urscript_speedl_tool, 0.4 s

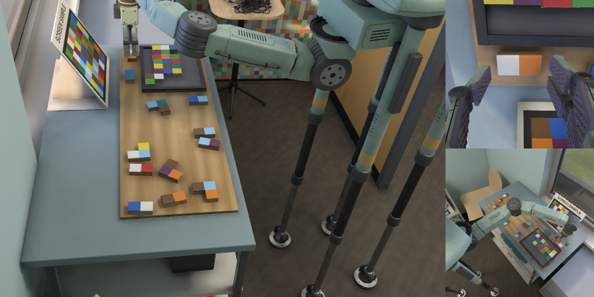R -227 824 1398, 0 100 -1, 17 -1 -99, 66. Base. Camera 879, 6 66 75, 100 -9 0

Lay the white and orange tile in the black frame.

speedl(in_tool([-0.002, -0.003, 0.039, 0.00, 0.00, 0.00]), a=5)
rq_move(114)
set_base([0.000, 0.000, 0.000])
